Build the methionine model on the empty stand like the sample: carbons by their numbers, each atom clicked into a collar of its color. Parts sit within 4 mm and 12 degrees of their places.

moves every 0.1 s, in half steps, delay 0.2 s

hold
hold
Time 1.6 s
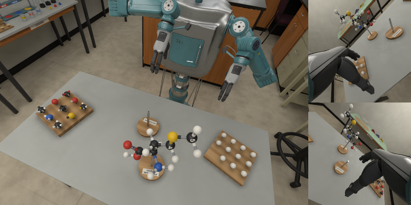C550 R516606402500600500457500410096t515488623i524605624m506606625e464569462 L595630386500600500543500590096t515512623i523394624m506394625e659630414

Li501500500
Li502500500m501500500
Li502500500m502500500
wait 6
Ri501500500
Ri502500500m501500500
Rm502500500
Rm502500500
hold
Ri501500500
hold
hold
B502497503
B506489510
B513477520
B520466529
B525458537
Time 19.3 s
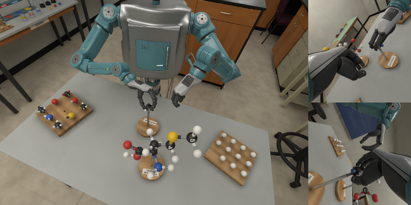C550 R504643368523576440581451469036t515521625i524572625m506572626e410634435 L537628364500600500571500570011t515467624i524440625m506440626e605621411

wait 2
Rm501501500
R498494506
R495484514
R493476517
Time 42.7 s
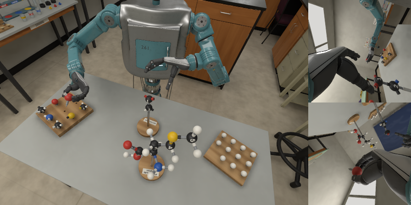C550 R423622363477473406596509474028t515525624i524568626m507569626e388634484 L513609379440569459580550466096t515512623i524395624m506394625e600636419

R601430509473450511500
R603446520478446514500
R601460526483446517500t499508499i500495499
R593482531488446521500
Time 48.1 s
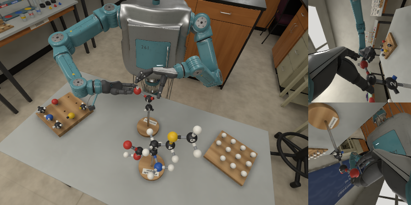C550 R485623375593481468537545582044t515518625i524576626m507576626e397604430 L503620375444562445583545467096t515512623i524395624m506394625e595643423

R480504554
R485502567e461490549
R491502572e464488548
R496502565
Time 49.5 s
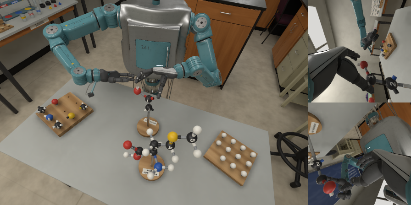C550 R480625394593481468537545582043t515518625i523575626m507576626e385603446 L503620375444562445583545467096t515512623i524395624m506394625e594644424

L484518484
L491512492
L497504498
hold
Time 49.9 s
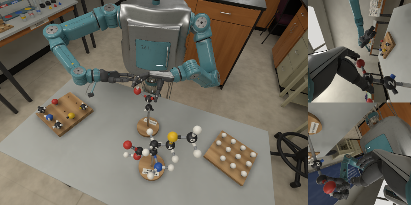C550 R480625394593481468537545582043t515518625i523575626m507576626e385603445 L500623372445562445583544466096t515512623i524395624m506394625e591644422

hold
L499502497t500495501i500505501m500506500
L498502496t500490501i500511501m500512500
L497502498t500492501i500511500m500511500
Lt500498500i501500500m500501500
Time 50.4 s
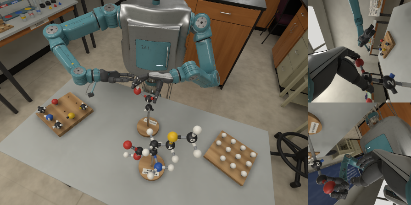C550 R480625394593481468537545582043t515518625i523575626m507576626e385603445 L499624371445562445583544466096t515509624i524398625m506398625e591644422

Lt500494502i500499501m500500501
Lt500490502i499501501m500502500
Li499503501m500504500
R500500500 Lm500505500
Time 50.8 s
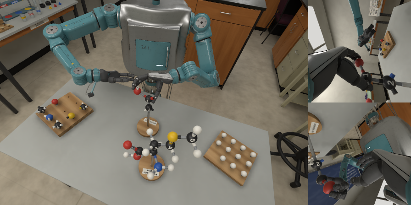C550 R480625394593481468537545582043t515518625i523575626m507576626e385603445 L499624371444562445583544466091t515506624i524401626m506400625e591644422

Li500503501
hold
hold
hold
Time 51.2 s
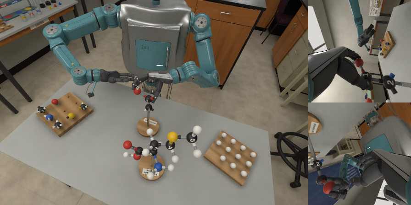C550 R480625394593481468537545582043t515518625i523575626m507576626e385603445 L499624371445562445583544466089t515505624i524401626m506401625e591644422

hold
hold
hold
hold
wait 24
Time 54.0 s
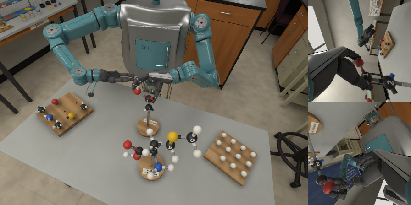C550 R480625394593481468537545582043t515518625i523575626m507576626e385603445 L499624371445562445583544466089t515505624i524401626m506401625e591644422

Lt500482502i499508501m501510500
Lt501468501i499515502m500517500
Lt502457499i499519502m500521499
Lm500521499
Lt502457498i498519501m501521499
hold
Lm501521499
hold
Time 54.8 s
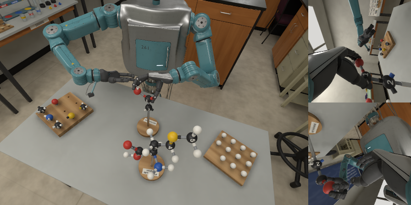C550 R480625394593481468537545582043t515518625i523575626m507576626e385603445 L499624371445562445583544466085t515503625i525404626m506402625e591644422

hold
hold
hold
hold
Lt503458497
hold
Li497519501
hold
hold
hold
hold
hold
hold
hold
hold
hold
hold
Lt503459498m501522499
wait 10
Li497519501
hold
hold
hold
hold
hold
hold
hold
Lt501477501i498510501m501512500
Lt500498500i500501500m500501500
Lt500501500i500499500m500499500
Lt500501500i500498500m500498500
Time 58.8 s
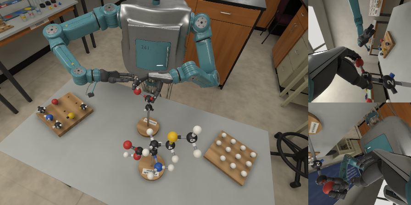C550 R480625394593481468537545582043t515518625i523575626m507576626e385603445 L499624371445562445583544466085t515503625i524404626m506403625e591644422

Lt500501500i500498500m500498500
Lt500501500i500498500m500497500
Lt500504499i500495499m500494500
Lt501505499i499495499
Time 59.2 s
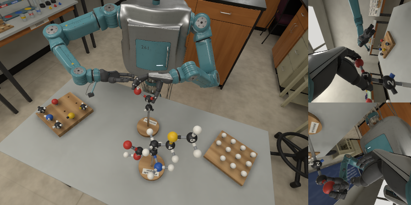C550 R480625394593481468537545582043t515518625i523575626m507576626e385603445 L499624371444562445583544466091t515507624i525401626m506400625e591644422

Lm501497500
Lt500502500
Li500499500
hold
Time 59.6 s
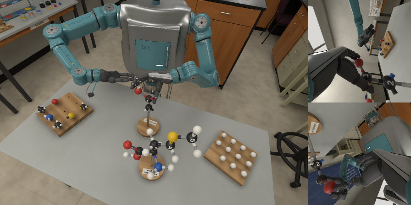C550 R480625394593481468537545582043t515518625i523575626m507576626e385603445 L499624371444562445583544466096t515512623i524395625m506395625e591644422

L503496502
L512488511
L517482517
L519480518500502500500
L520480516497506498500
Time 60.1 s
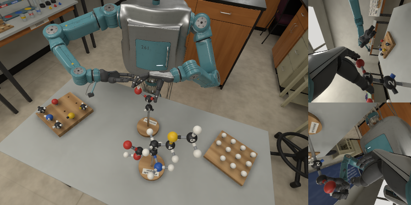C550 R480625394593481468537545582043t515518625i523575626m507576626e385603445 L500623372445562445583544466096t515512623i524396625m507395625e592644422

L522482510494514498500
L524488504490522498500
L530490499488530496500
L534492497485534494500
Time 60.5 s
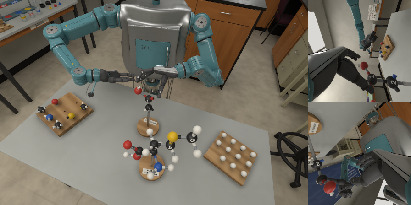C550 R480625394593481468537545582043t515518625i523575626m507576626e385603445 L504619375441561447581542459096t515512623i524396625m507395625e595642422

L535492492483538493500
L531494490485538494500
L523494492486532495500
L513496495491522496500
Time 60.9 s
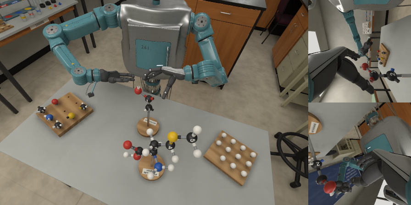C550 R480625394593481468537545582043t515518625i523575626m507576626e385603445 L511617375431558456569533435096t515512623i524396625m507395625e599637419

L506498499
hold
L500502500500500500500
hold
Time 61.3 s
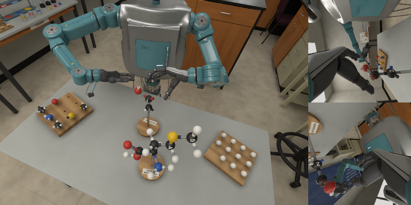C550 R480625394593481468537545582043t515518625i523575626m507576626e385603445 L513616374427557462560528425096t515512623i524396625m507395625e598634416

hold
hold
L501504496494512498500t500493502i500505501m500505500
L504506491488528496500t500488502i500510501m500510500
L505512482483538493500t500486501i500510500m500512500
